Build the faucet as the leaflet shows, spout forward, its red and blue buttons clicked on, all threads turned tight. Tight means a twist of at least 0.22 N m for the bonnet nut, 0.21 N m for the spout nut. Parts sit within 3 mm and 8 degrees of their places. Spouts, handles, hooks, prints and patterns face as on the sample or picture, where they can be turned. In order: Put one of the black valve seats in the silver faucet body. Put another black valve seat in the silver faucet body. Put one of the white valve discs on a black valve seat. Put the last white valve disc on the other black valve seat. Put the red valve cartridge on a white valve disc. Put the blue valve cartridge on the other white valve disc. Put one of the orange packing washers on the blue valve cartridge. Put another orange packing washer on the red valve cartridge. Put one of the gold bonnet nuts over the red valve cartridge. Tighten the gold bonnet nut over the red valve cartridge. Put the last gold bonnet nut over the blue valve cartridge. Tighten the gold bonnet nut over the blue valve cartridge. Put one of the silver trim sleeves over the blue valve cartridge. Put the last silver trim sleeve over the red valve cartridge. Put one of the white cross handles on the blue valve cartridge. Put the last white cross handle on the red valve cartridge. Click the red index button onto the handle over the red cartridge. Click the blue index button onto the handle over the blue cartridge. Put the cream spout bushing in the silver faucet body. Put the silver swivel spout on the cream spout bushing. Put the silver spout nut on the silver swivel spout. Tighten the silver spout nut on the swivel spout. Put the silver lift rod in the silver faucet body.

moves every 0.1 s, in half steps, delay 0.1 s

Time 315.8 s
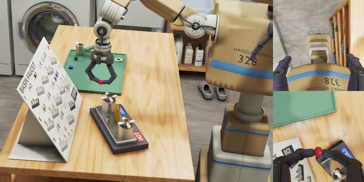C529 R486711637499600501595501470014t500484629i500514630e509623683 L633656603500600500401500511126t500575646i500426647e688591638

R543462405e506482425
R542472403e512482420
R542482403
R544488399
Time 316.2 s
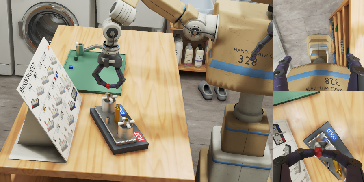C529 R494706619499600501596501470014t500484629i500514630e512618666 L633656603500600500401500511126t500575646i500426647e688591638

R544492402
R544494402
R544494402
R542498403
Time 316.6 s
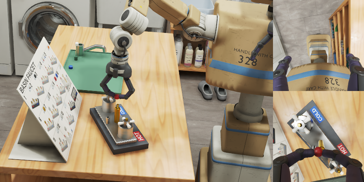C529 R503705598500600501596501470014t500484629i500514630e520617646 L633656603500600500401500511126t500575646i500426647e688591638

R540502410
R533508427
R522510453
R512504479
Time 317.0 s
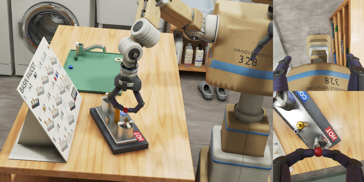C529 R511707580500600501596500471014t500484629i500514630e528620632 L633656603500600500401500511126t500575646i500426647e688591638

hold
R501496502
hold
Rt500508496i500488494
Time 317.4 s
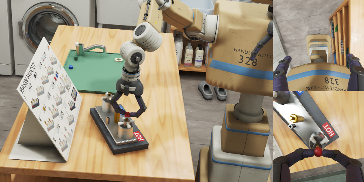C529 R511707578500600500596500471014t500484629i500514630e528620631 L633656603500600500401500511126t500575646i500426647e688591638

R500498503t500515492i500479487
R498502504t500520487i500471478
R498504504t500520486i500470477
R502506503t500520486i500469476
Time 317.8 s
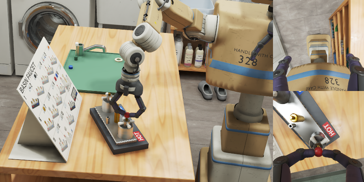C529 R511708578500600500596500471013t500485629i500515630e527621631 L633656603500600500401500511126t500575646i500426647e688591638

R504506502
R502508503
R502508503
R501508502
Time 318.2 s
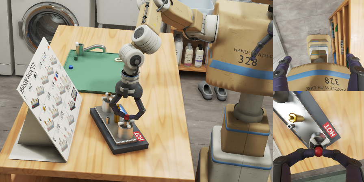C529 R511711578500600500596500471013t500485629i500515630e527622631 L633656603500600500401500511126t500575646i500426647e688591638

R501508502
R502508503
R502512503
R502516503500500500500
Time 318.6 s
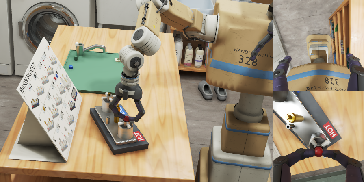C529 R511712578500600500596500470013t500485629i500515630e526623631 L633655603500600500401500511126t500575646i500426647e688591638

R502520503
R501522502
R501498502
hold
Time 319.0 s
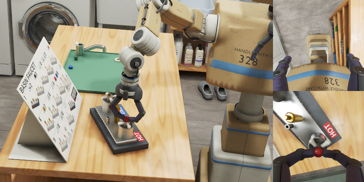C529 R511712578500600499596500471013t500485628i500515629e526623631 L633656603500600500401500511126t500575646i500426647e687592638

hold
R501498502
hold
hold
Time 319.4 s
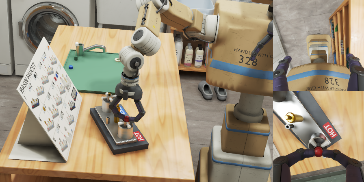C529 R511712578500600500596500471013t500485629i500515630e526623631 L633656603500600500401500511126t500575646i500426647e688592638

R502496503
hold
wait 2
R501498502500498500500t500515491i500476485
R501498502500496500500t500505498i500492497
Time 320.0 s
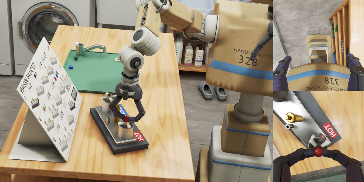C529 R511712578500600500596500471013t500485629i500515630e526623631 L633656603500600500401500511126t500575646i500426647e688591638

R501498502501496502500t500499500i500501500
R501498502501496502500t500496500i500503500
R502498503500494500500t500494500i500505500
R502498503t500493500i500506500
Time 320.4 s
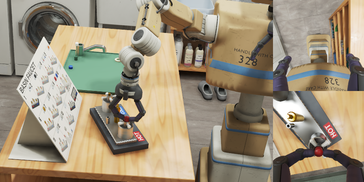C529 R511712578500600500597500474020t500481629i500518630e527623631 L633656603500600500401500511126t500575646i500426647e688592638

Rt500496500
R504496502500498500500i500502500
Rt500500501
hold
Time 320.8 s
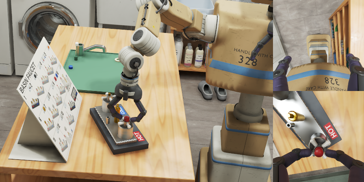C529 R511712578500600500597500476028t500477630i500522630e527622631 L633656603500600500401500511126t500575646i500426647e688591638

hold
hold
R502496503
R502496506
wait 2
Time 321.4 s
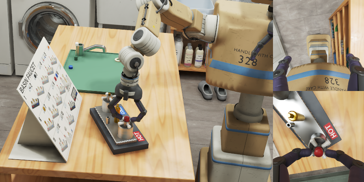C529 R511712578500600500597500476028t500477630i500522630e526622631 L633656603500600500401500511126t500575646i500426647e688591638

hold
R501478504
R497460512498502501500
R483460538498506501500
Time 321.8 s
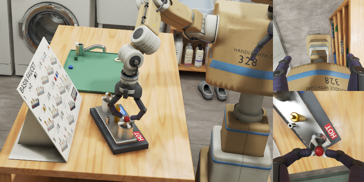C529 R510707580500600499597500475028t500477630i500522630e527620633 L633656603500600500401500512126t500575646i500426647e688591638

R465472567500510500500
R453486583500512500500
R450494590500512500500
R452498592503512500500
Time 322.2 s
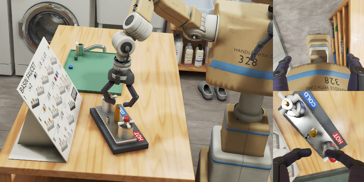C529 R499705598500600499594500467028t500477630i500522630e518617648 L633656603500600500401500511126t500575646i500426647e688591638

R452498592503512500500
R450498590501512502500
R452500592501512502500
R450502593501514502500
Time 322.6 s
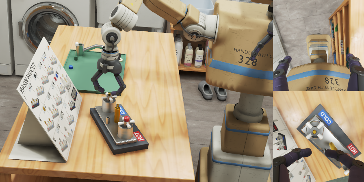C529 R489706615500600499591500459028t500477630i500522630e512620664 L633656603500600500401500511126t500575646i500426647e688591638

R453506591501514502500e488510557
R453510591503512500500e494506552
R450514593501512502500e493510548
R449516589501512502500
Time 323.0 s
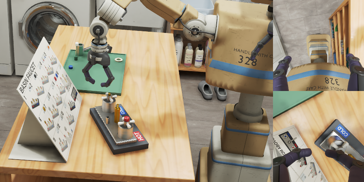C529 R477709636500600499587499450028t500477630i500522630e509622678 L633656603500600500401500511126t500575646i500426647e688592638

R452518589501514502500
R452520592501514502500
R450520590501512502500
R450518590501512502500
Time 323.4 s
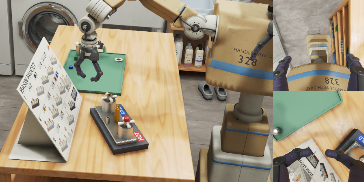C529 R467713653500600499582499443028t500477630i500522630e509625686 L633656603500600500401500511126t500575646i500426647e688592638

R452518589501512502500
R452518592501512502500
R452520592501512502500
R452520589501512502500
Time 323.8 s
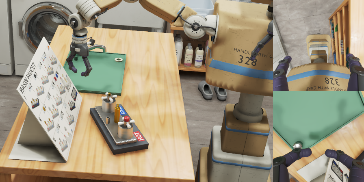C529 R455719674501600499576499435028t500477630i500522630e507630690 L633656603500600500401500511126t500575646i500426647e688592638

R452518586501514502500
R456518584501512502500
R456518581501512502500
R465514564501510502500
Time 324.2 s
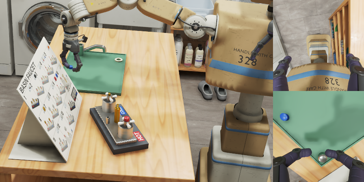C529 R446723690501600499570499429028t500477630i500522630e503640687 L633656603500600500401500511126t500575646i500426647e688592638

R477508545501506502500
R489502526
hold
hold
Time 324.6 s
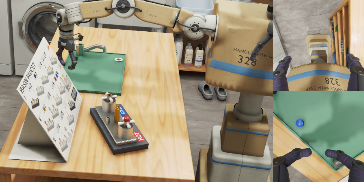C529 R442725696500600500568499427028t500477630i500522630e502646685 L633656603500600500401500511126t500575646i500426647e688592638

hold
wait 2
R506498501
hold
R506496501
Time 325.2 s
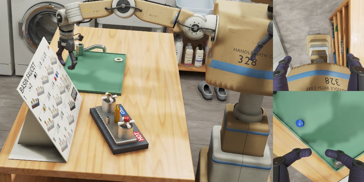C529 R442725696500600500568500427028t500477630i500522630e502646685 L633656603500600500401500511126t500575646i500426647e688592638

hold
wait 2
B496500500
B483500500
B468499500
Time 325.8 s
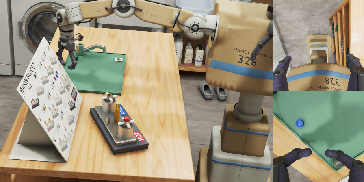C529 R442725697500600500568500427028t500477630i500522630e502646688 L633656604500600500401500511126t500575646i500426647e689591641

B459499500
R506498508 B460499499
B469499499
B486499500
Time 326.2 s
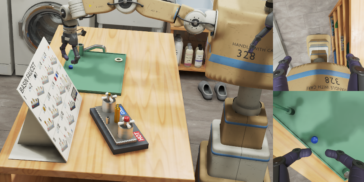C529 R444725716500600499568499427028t500477630i500522630e504646704 L635655624500600499401500512126t500575646i500426647e690592657

hold
hold
hold
hold
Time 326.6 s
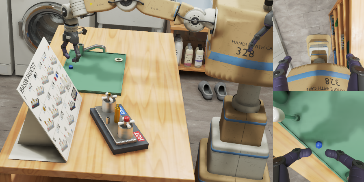C529 R444725715500600500568500427028t500477630i500522630e504646705 L635656621500600500401500512126t500575646i500426647e690592657

hold
hold
hold
R506504498
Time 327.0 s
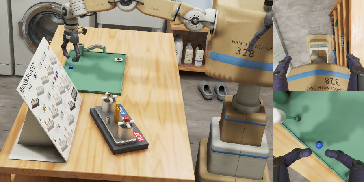C529 R444725715500600500568500427028t500477630i500522630e504646705 L635656622500600500401500512126t500575646i500426647e690592657

R508512497
R506520498
R506524501
R506526501
